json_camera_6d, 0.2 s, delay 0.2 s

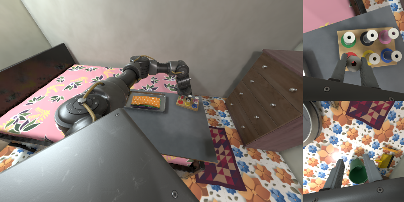R 516 394 314, 11 64 76, 88 -42 23, 40. L 249 -44 805, 28 39 88, 75 49 -45, 27. Base. Head 50 47. Camera 1397, 0 -68 -73
{"right": {"position": [0.516, 0.394, 0.314], "rotation": [-0.467, -0.645, 0.604, 0.877, -0.423, 0.227], "gripper": 0.040}, "left": {"position": [0.249, -0.044, 0.805], "rotation": [0.603, -0.782, 0.157, 0.747, 0.485, -0.454], "gripper": 0.027}, "base": [0.000, 0.000, 0.000], "head": [0.880, 0.818]}

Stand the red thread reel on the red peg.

{"right": {"position": [0.516, 0.394, 0.314], "rotation": [-0.467, -0.645, 0.605, 0.877, -0.423, 0.227], "gripper": 0.040}, "left": {"position": [0.249, -0.035, 0.815], "rotation": [0.602, -0.783, 0.156, 0.748, 0.485, -0.454], "gripper": 0.024}, "base": [0.000, 0.000, 0.000], "head": [0.879, 0.818]}
